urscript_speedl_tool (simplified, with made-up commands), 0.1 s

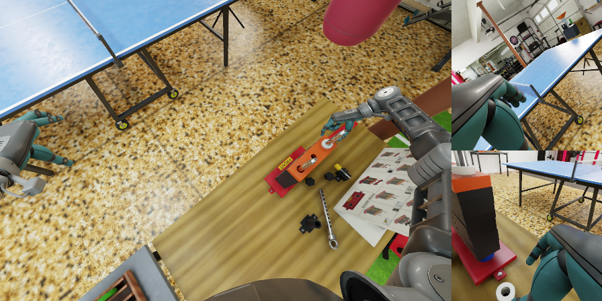R 469 666 338, -17 87 -47, -94 0 34, 36, tips 15 12 124, 15 82 125, 7 43 74, -10 40 66. L -417 384 182, -9 92 38, 24 39 -89, 96, tips 15 12 123, 21 -106 124, 4 -106 125, -13 -107 122. Base. Head -15 68. Camera 751, 0 93 37, 100 0 0

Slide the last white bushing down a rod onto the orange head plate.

right: speedl(in_tool([0.005, 0.001, 0.118, 0.00, 0.00, 0.00]), a=5)
right: rq_move(187)
right: set_thumb([0.000, 0.050, 0.000])
right: set_index([0.010, -0.050, 0.000])
right: set_middle([0.000, -0.003, -0.014])
right: set_ring([0.000, 0.000, -0.021])
left: speedl(in_tool([0.000, 0.000, 0.000, 0.00, 0.00, 0.00]), a=5)
left: rq_move(0)
left: set_thumb([0.000, 0.000, 0.000])
left: set_index([0.000, 0.000, 0.000])
left: set_middle([0.000, 0.000, 0.000])
left: set_ring([0.000, 0.000, 0.000])
set_base([0.000, 0.000, 0.00])
set_head([0.00, 0.00])
